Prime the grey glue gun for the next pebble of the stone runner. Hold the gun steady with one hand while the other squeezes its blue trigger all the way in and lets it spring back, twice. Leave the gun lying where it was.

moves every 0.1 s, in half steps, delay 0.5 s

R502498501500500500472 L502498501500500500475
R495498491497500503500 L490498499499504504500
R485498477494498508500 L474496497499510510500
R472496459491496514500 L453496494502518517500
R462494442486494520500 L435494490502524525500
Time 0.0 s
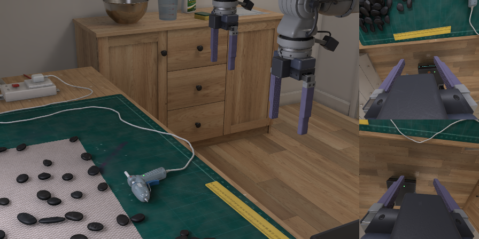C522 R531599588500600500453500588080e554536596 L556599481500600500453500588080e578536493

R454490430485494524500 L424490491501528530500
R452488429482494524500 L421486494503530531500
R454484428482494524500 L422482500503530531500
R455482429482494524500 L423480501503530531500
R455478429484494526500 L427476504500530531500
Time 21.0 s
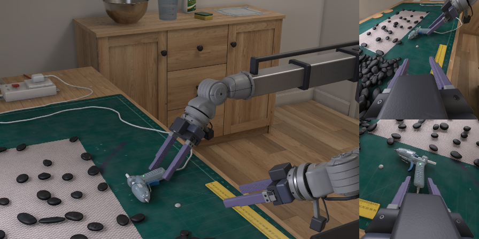C522 R488648516446571455435500576045e543603558 L529634470428549549556500583056e593603456

R537454531483500520500
R551454542485500518500
R560460550487500515500
R562470554490500512500
R549480544
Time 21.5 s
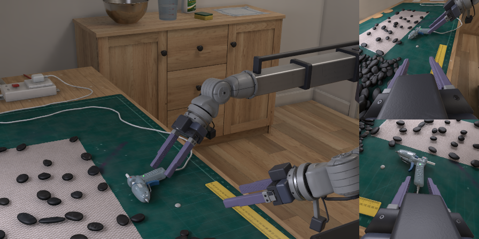C522 R490646517443567452435500576045e546603561 L529634470428549549556500583056e593603456

R526490525
hold
R500498500
hold
hold
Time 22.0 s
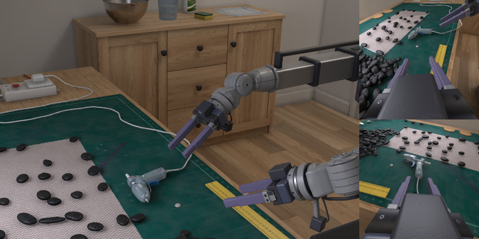C522 R501637527435553445435500576045e563603574 L529634470428549549556500583056e593603456

hold
hold
R502496501
hold
hold
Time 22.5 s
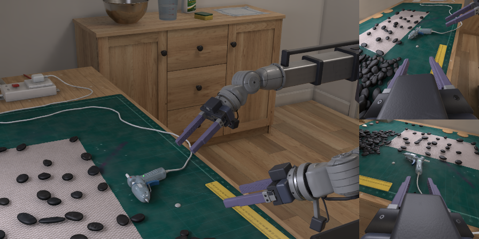C522 R504636530434552445435500576045e567603577 L529634470428549549556500583056e593603456

hold
hold
hold
hold
hold
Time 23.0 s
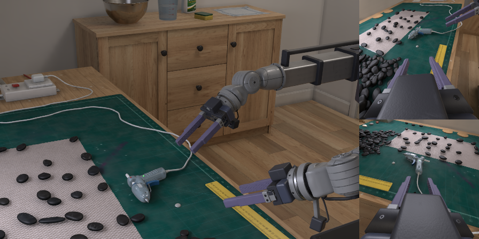C522 R504636530434552445435500576045e567603577 L529634470428549549556500583056e593603456

hold
hold
hold
hold
hold
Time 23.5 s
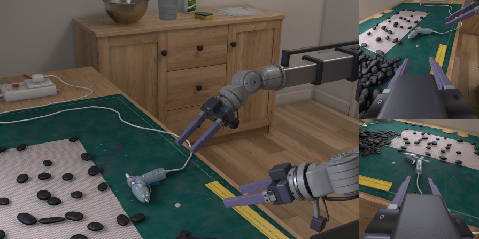C522 R504636530434551445435500576045e567603577 L529634470428549549556500583056e593603456

hold
hold
hold
hold
hold
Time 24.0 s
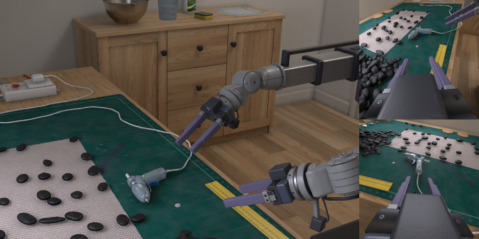C522 R504636530434551445435500576045e567603577 L529634470428549549556500583056e593603456

done
